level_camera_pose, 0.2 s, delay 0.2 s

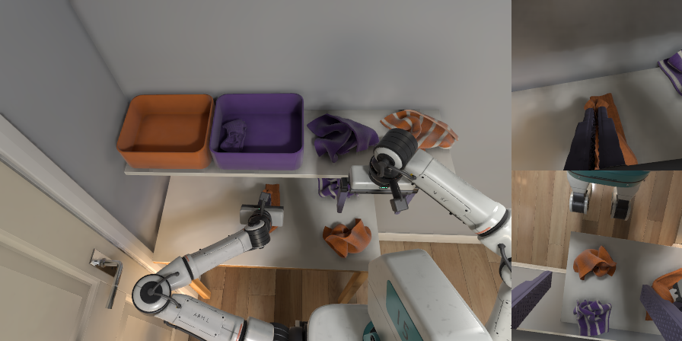R 213 809 363, 0 100 0, -100 0 6, 128. L -54 1057 524, 7 66 75, 100 0 -9, 5. Base. Camera 1923, -7 86 51, 100 8 0
R553702341500600500400500506128 L487764381507566575600500491005 B500500500

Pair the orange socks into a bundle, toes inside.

L488773389507570571600500491006
